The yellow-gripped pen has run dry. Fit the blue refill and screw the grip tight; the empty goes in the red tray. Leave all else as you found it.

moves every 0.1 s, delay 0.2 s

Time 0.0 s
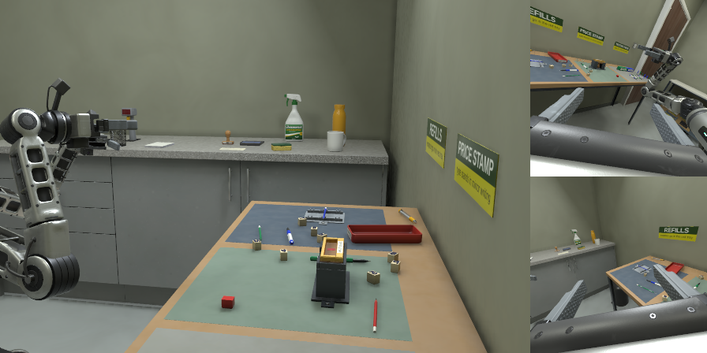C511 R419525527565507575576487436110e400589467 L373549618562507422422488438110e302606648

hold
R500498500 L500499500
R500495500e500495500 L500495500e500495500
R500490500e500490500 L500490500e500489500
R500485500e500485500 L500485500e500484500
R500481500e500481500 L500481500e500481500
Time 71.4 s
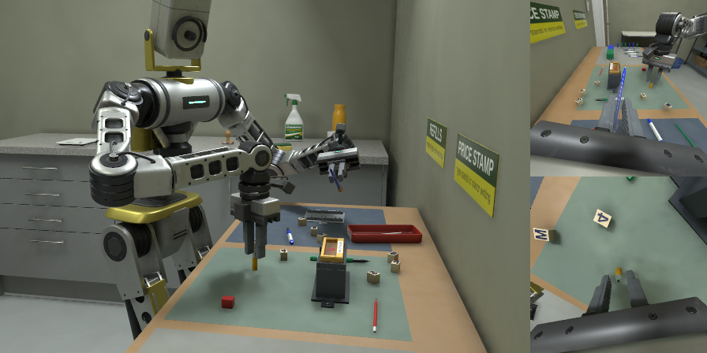C511 R496595504501600500568500427026e432544469 L546562559481527406405520525013e508570659

R500510500
R500506500
R500503500
hold
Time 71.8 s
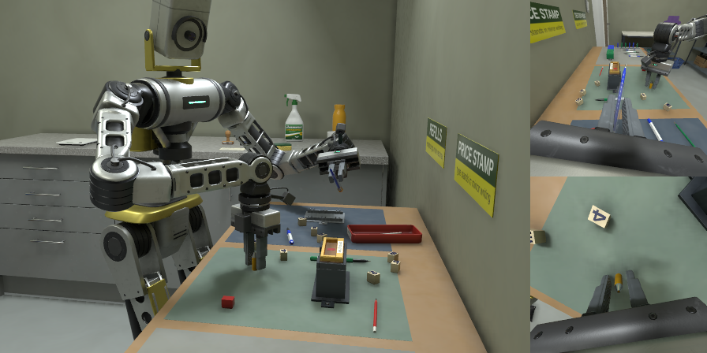C511 R496600504501600500568500427026e432546470 L546562559481527406405520525013e508570659

hold
R500500500500500500474
hold
hold
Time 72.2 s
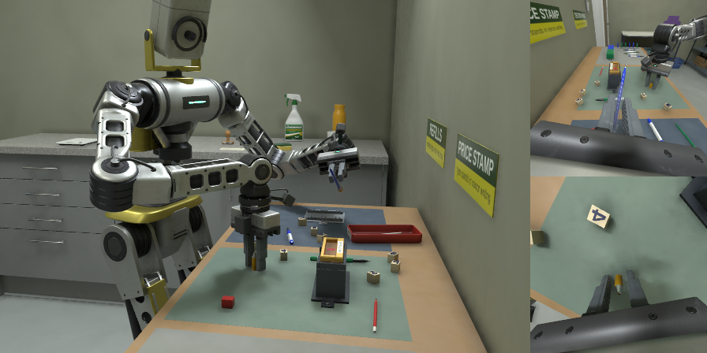C511 R496600504501600500568500427011e432546470 L546562559481527406405520525013e508570659

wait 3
R500496500
R501491500
R504484503502500499500
R508478507505500498500
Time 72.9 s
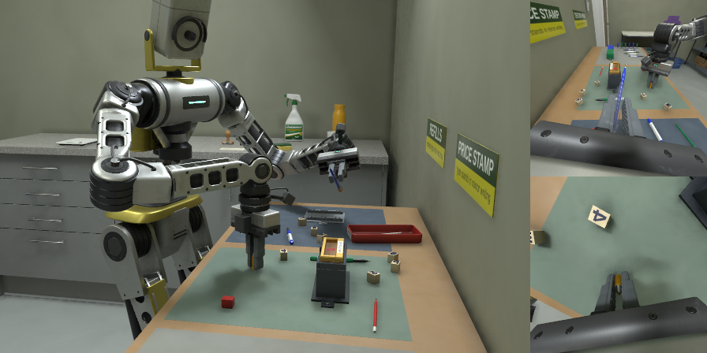C511 R496599504501600500568500427011e432545470 L546562559481527406405520525013e508570659

R515472512509500496500
R521469517512500495500
R526468521514500493500
R528467522516500492500
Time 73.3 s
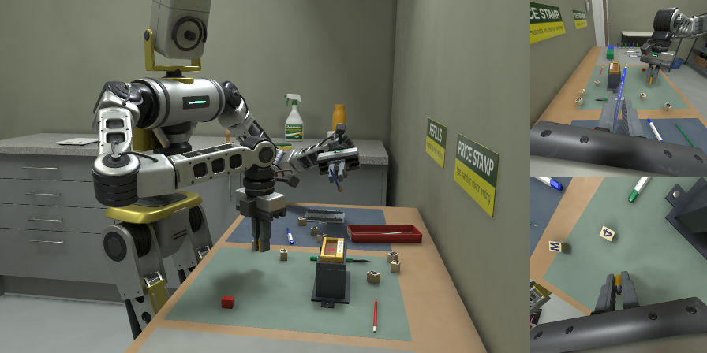C511 R502587509506599512569505427011e435543469 L546562559481527406405520525013e508570659

R529467522516500492500
R529467523516500493500
R529467523516500492500
R528467522516500492500
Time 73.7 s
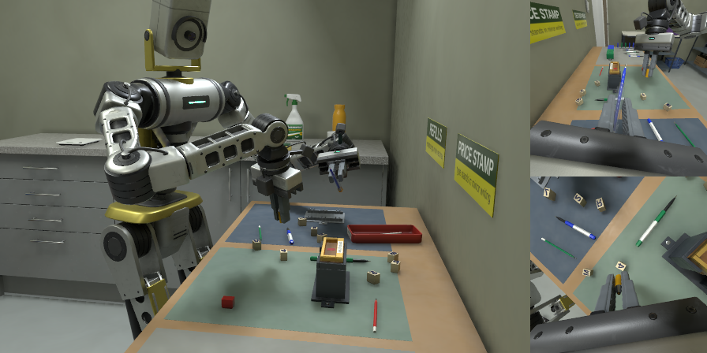C511 R514573519516592535570515430011e442543471 L546562559481527406405520525013e508570659

R528466522516500492500
R528466522516500492500
R528466522516500492500
R527468522516500492500
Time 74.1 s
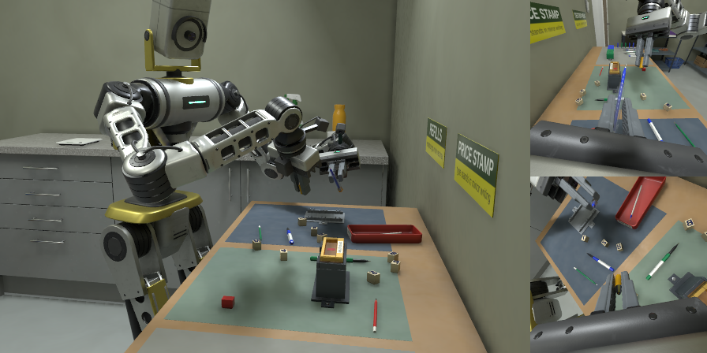C511 R526558529525579556572524435011e450543475 L546562559481527406405520525013e508570659

R524475521513500494500
R521484520510500495500
R516494517506500497500
R510502514503500498500
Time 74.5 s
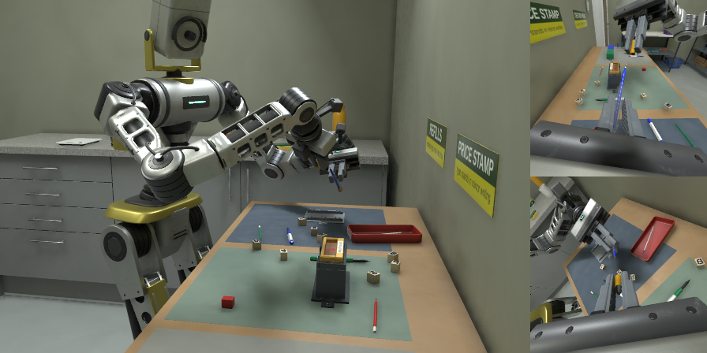C511 R536547538531564570574530440011e457544481 L546562559481527406405520525013e508570659

R506505510
R503505506499499497500
R501503503494489486500
R500501501488477474500
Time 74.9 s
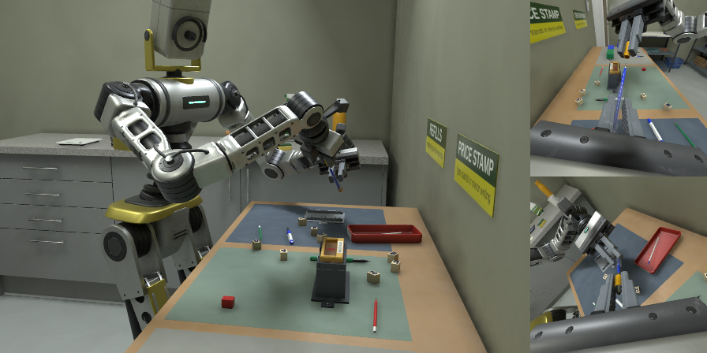C511 R539549543533561572576529441011e459545483 L546562559481527406405520525013e508570659

R500500500485472468500
R500500500484472467500
R500500500484472467500
R500500500484471467500
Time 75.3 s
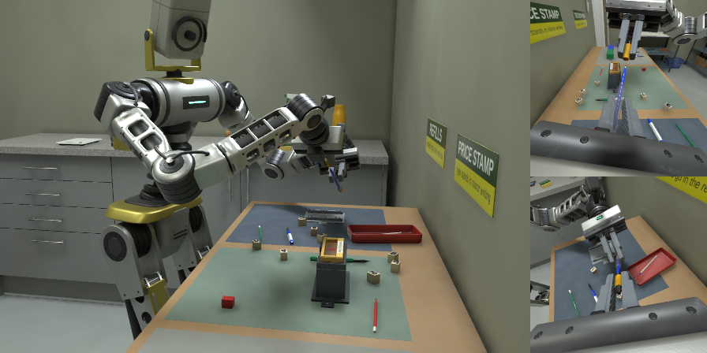C511 R539549543533561572594482473011e459546483 L546562559481527406405520525013e508570659

R500500500484471467500
R500500500484471466500
R499500500484471466500
R499500500485474469500
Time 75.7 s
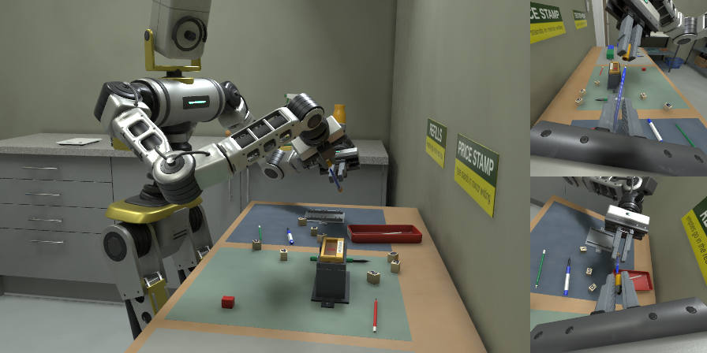C511 R539549543532561572575436520011e459546484 L546562559481527406405520525013e508570659

R500500500490484481500
R500500500496494493500
hold
hold
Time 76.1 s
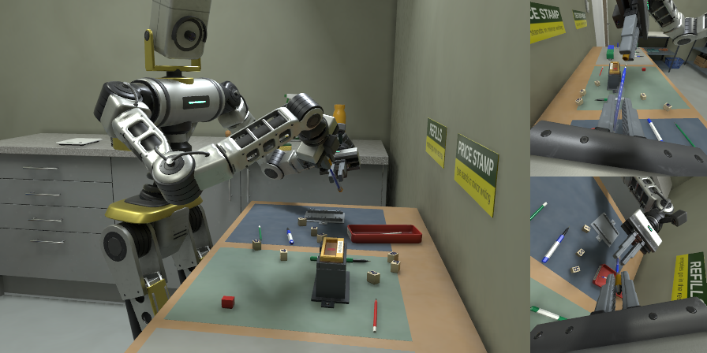C511 R539549544532561572545423545011e459546484 L546562559481527406405520525013e508570659

R500502500
R501503502
R502506506
R503509510
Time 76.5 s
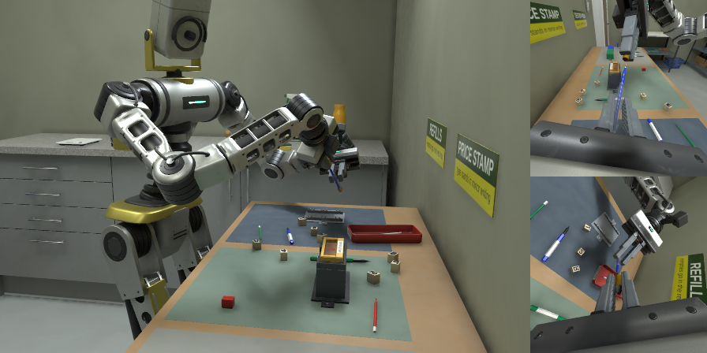C511 R539550544532561572545423545011e459546484 L546562559481527406405520525013e508570659

R505512513
R507513515
R506510512
R504506508
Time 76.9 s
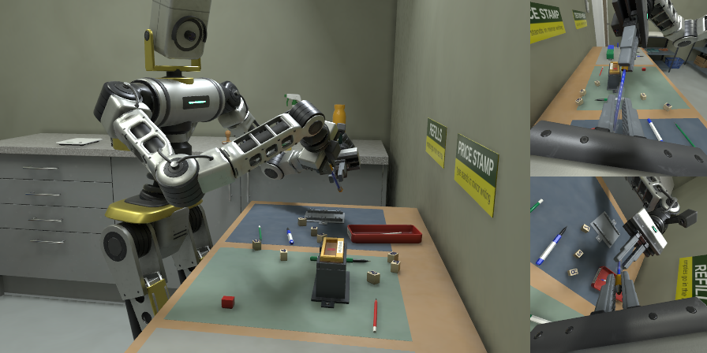C511 R541554549532561572545423546011e461548487 L546562559481527406405520525013e508570659

R501503504
hold
hold
R500500499500499500500
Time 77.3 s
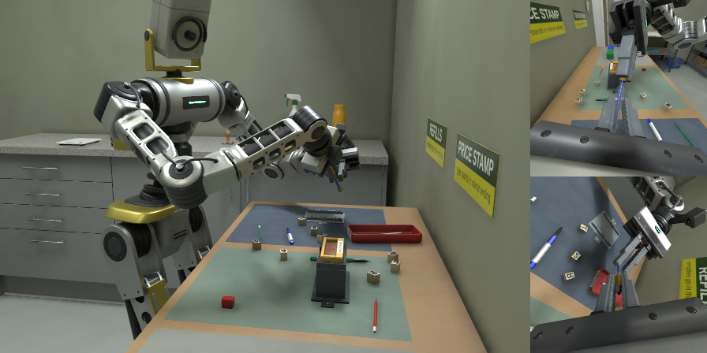C511 R542556551532561572545423545011e462549488 L546562559481527406405520525013e508570659

hold
hold
R500500501
R501500502
